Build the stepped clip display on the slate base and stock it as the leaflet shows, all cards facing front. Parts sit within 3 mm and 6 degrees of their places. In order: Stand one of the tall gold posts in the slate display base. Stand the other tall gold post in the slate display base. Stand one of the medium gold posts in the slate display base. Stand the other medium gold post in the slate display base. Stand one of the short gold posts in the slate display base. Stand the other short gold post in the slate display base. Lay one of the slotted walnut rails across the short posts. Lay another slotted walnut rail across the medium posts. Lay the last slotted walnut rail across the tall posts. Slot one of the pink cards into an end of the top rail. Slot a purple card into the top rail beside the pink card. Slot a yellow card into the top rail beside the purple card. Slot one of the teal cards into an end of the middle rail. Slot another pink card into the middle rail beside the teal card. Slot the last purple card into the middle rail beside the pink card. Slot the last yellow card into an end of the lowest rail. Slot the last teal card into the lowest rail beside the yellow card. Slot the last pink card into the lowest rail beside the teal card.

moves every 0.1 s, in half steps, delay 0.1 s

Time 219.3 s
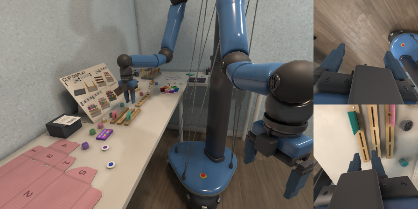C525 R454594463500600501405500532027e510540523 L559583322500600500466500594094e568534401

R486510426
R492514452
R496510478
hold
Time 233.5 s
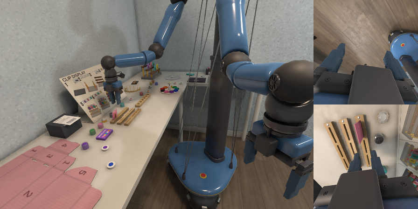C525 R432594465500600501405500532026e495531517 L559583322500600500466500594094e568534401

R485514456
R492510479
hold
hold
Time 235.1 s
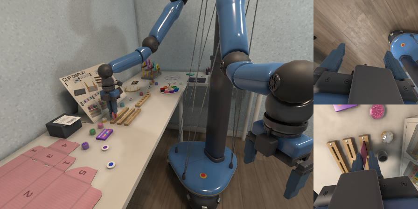C525 R430603456499600500405499532009e487521507 L559583322500600500466500594094e568534401

hold
hold
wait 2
R501466502
R503434507
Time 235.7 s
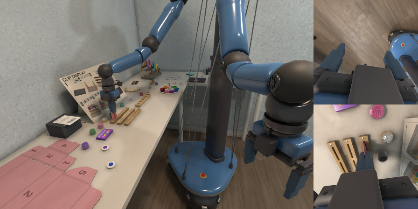C525 R430603456499600500405499532001e487521507 L559583322500600500466500594094e568534401

R514430531
R526438556
R534446577
R537454591
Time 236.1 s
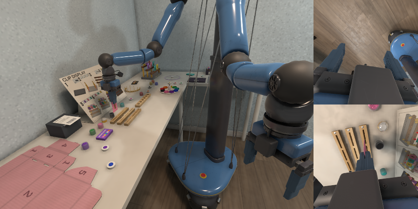C525 R433588462499600500405499532001e494530515 L559583322500600500466500594094e568534401

R539464596501502497500
R540472598
R538480599499502503500
R536486600497502508500
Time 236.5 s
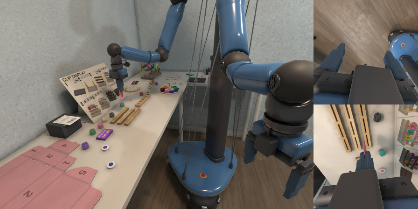C525 R441580483499600500405500532001e504540528 L559583322500600500466500594094e568534401

R537492601495502510500
R535498602496500512500
R536500604499500509500
R534500605501502504500
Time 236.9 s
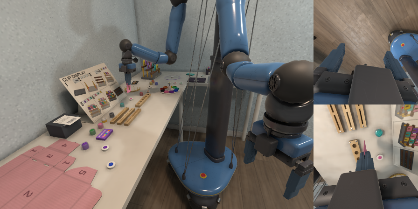C525 R448578505492600496406493533001e520547542 L559583322500600500466500594094e568534401

R531502604
R531502604504502499500
R531500604504502500500
R530500606504502500500
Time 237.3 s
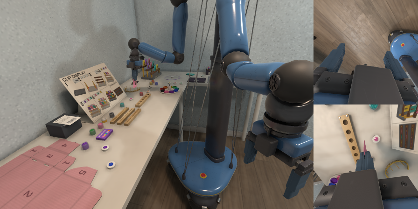C525 R456578528490599496407492535001e533548550 L559583322500600500466500594094e568534401

R528502607506502500500
R527502608506502500500
R527500608506502500500
R527500608506502500500
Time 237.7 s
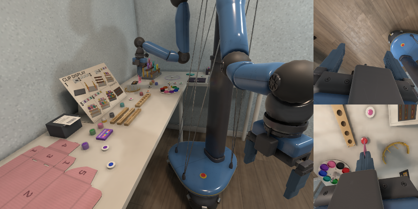C525 R462578551489599499407490535001e542548551 L559583322500600500466500594094e568534401

R525502608506502500500
R525502608506502498500
R525500608506502498500
R523500609506502498500
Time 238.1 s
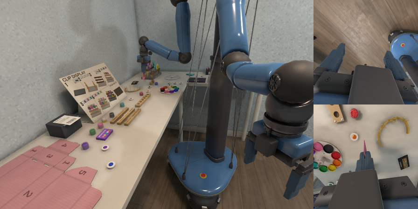C525 R467578574490599502407489536001e544548548 L559583322500600500466500594094e568534401

R521502610506502498500
R519500611505502496500
R519500611505502496500
R519500611
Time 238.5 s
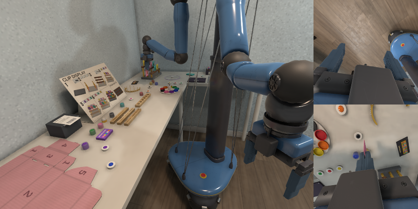C525 R472578598491599505408490537001e537549550 L559583322500600500466500594094e568534401

R517502611503500497500
R517502611505502496500
R515502610500502496500
R514504608495502491500
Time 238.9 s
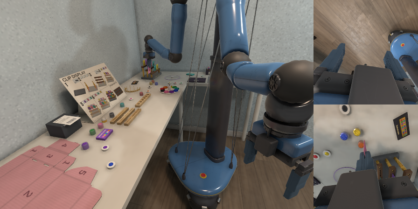C525 R476578622493599507408491538001e528548560 L559583322500600500466500594094e568534401

R513508606492502490500
R513510606491502493500
R511512605493502494500
R510512603
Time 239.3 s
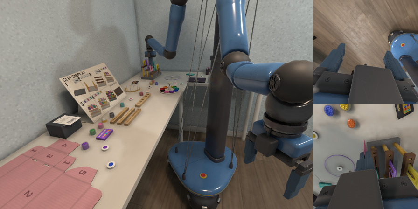C525 R479580645499600501408498539001e519543579 L559583322500600500466500594094e568534401

R508514581
R505518552
R501514525
R501504508
